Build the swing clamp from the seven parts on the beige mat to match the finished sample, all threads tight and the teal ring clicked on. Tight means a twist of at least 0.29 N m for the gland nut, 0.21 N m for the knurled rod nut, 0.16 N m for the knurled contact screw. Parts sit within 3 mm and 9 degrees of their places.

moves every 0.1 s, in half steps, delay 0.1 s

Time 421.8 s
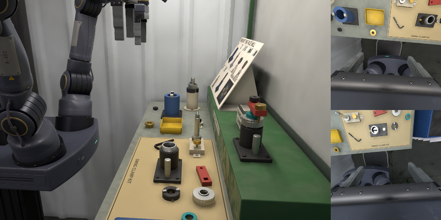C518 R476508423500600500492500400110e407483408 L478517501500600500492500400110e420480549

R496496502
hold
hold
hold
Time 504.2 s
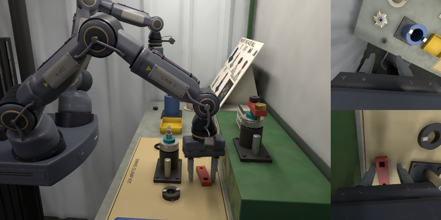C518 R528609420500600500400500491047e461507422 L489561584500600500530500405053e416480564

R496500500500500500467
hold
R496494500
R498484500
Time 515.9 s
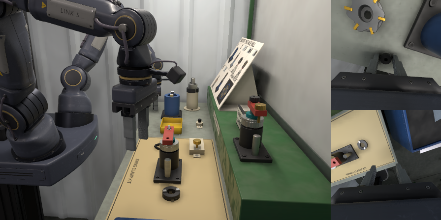C518 R486561379499600500465500406048e414484402 L488608585500600500514500401028e442489566

hold
L498494500
L498482500
L498466500
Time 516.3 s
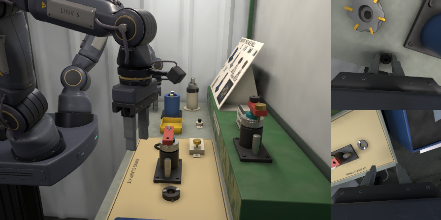C518 R487561379499600500465500406048e414484402 L488608585501600500514500401027e441489566

L498448496500498500500
L500436484500494500500
L502432466500490500500
L505440444500484502500
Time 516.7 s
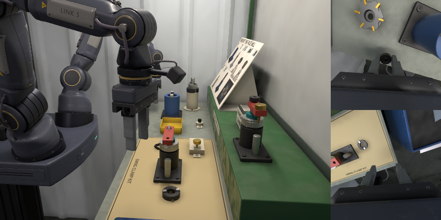C518 R486561379499600500465500406048e414484402 L488598584501600501516500401027e434485564

L507454422500476502500
L509468408500470500500
L508476398500468500500
L509480394498466500500
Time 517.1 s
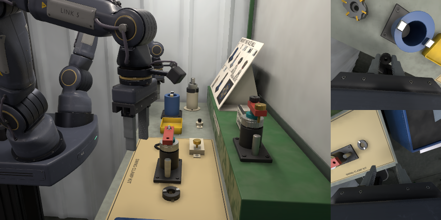C518 R487561378499600500465500406048e414484402 L490588566500600501535501406027e428482560

L511482393498466500500
L511480393498466500500
L511480393500466500500
L511480395500464500500
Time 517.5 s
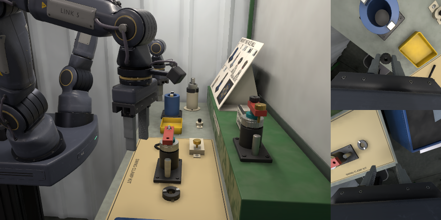C518 R487561378499600500465500406048e414484402 L492584543500600500558500418027e429480554

L511482395500464500500
L511480391498464500500
L509480392498466500500
L509482394500466498500
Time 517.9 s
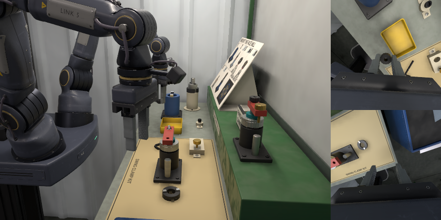C518 R487561378499600500465500406048e414484402 L495580522500600501575501434027e432480544

L511482393500466498500
L511480391498466500500
L511480395498466500500
L511480395500466500500
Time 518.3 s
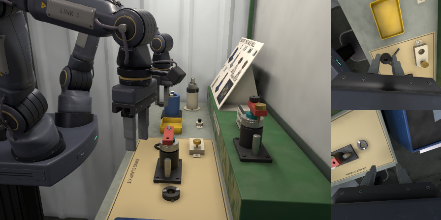C518 R487561378499600500465500406048e414484402 L497576496500600501590500457027e436481531

L511480393500464500500e512520419
L511482393500464500500
L511482395498466498500
L511480393498466498500
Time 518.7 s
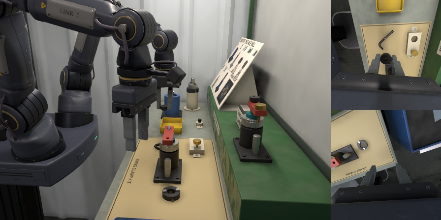C518 R486561378499600500465500406048e414484402 L500572473499600501598501482027e439485515

L511480393498466500500
L510484398500468500500
L509488404500468500500
L508492416498472498500
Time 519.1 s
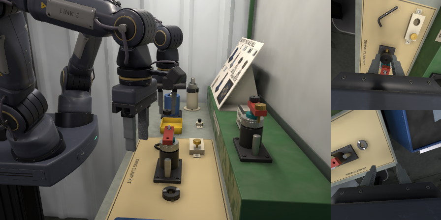C518 R487561378499600500465500406048e414484402 L503568450499600501600501507027e442493499

L506498432498478498500
L503504454498486500500
L501506476500492500500
L499506490500496500500
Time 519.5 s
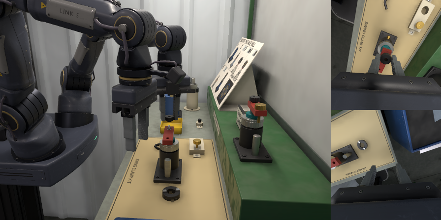C518 R486561378499600500465500406048e414484402 L504569437500600501598500521027e445503489

hold
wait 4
L500498504
hold
L498498504
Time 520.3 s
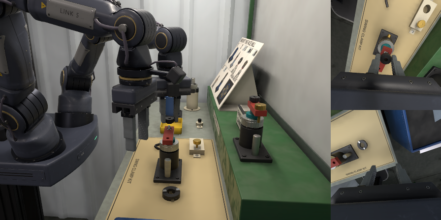C518 R486561378499600501465500406048e414484402 L504569436500600501598500522027e445504487

hold
hold
hold
L498500504
L498502504
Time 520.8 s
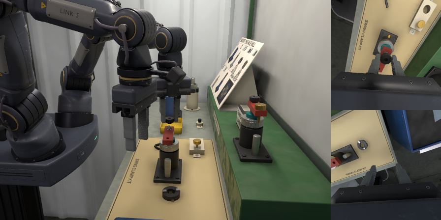C518 R487561378499600501465500406048e414484402 L504569436500600501598500522027e445504487

L498504504
L498508502
L498510502
L496510502
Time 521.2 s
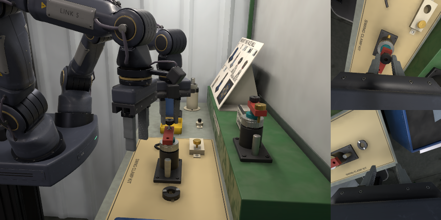C518 R486561378499600501465500406048e414484402 L504571436500600501598500522027e445504487

L498508504
L498508502
L498506502
L498504502
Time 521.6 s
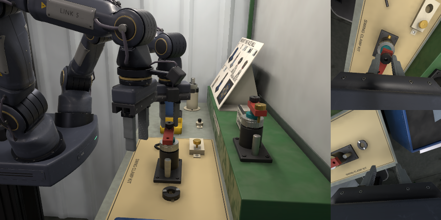C518 R486561378499600501465500406048e414484402 L504573436500600501598500522027e445504487

L498504504498500500500
hold
L498498502500500500500
hold
